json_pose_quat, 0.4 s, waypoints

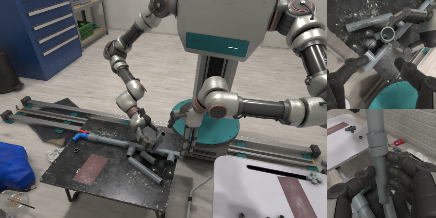R 470 -127 441, 43 82 -38, 88 -47 0, 14, tips 0 -17 145, 23 14 147, 0 15 147, -23 15 146. L 459 -49 524, 10 -49 -86, -60 -72 34, 40, tips 0 30 145, 23 -92 137, 0 -28 147, -23 -91 138. Base. Camera 979 109 1058, -73 -29 -62, -38 92 2
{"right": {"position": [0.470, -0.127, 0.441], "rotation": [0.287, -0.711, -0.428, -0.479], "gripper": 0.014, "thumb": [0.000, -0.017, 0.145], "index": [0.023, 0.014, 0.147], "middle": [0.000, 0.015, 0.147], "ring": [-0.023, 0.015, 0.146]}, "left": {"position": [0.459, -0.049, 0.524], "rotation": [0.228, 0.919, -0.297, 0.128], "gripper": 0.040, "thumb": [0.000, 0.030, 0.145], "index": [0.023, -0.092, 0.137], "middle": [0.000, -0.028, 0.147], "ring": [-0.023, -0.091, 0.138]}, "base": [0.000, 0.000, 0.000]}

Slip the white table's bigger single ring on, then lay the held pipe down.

{"right": {"position": [0.469, -0.138, 0.439], "rotation": [0.266, -0.736, -0.442, -0.440], "gripper": 0.000, "thumb": [0.000, 0.006, 0.134], "index": [0.023, 0.000, 0.141], "middle": [0.000, -0.001, 0.140], "ring": [-0.023, 0.002, 0.140]}, "left": {"position": [0.442, 0.027, 0.548], "rotation": [0.123, 0.946, -0.262, 0.146], "gripper": 0.042, "thumb": [0.000, 0.031, 0.145], "index": [0.023, -0.102, 0.130], "middle": [0.000, -0.029, 0.147], "ring": [-0.023, -0.101, 0.130]}}
